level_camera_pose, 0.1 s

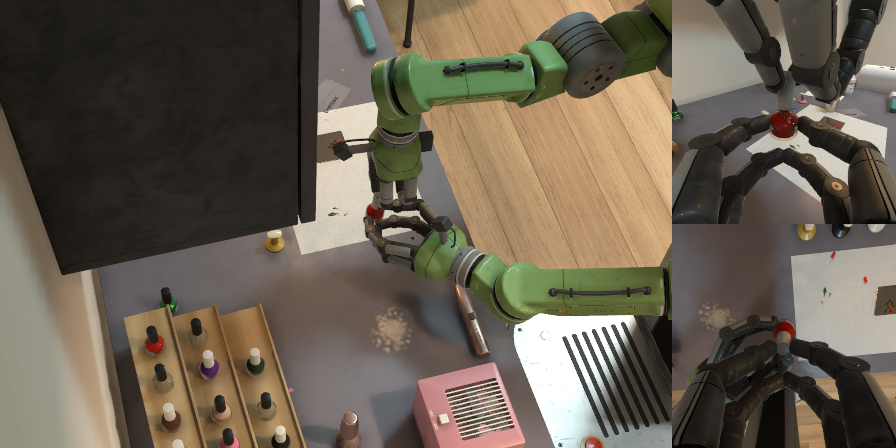R 119 1397 964, 0 100 1, -19 -1 98, 9, tips 18 -13 146, 18 12 146, -18 4 146, -18 -6 146. L 107 1463 955, -78 17 60, 61 0 79, 22, tips 18 18 146, 18 -20 146, -18 -5 145, -18 5 145. Camera 2319, 2 84 54, 100 -3 0
R530849491500600501481499598009t500500500i500500500m500500500r500500500 L527866489422517560561500579022t500500500i500500500m500500500r500500500

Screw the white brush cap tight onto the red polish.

R530849491500600501481499598000t500499500i500499500m500499500r500500501 L527866489422517560561500579007t500480491i500528487m500526484r500474484
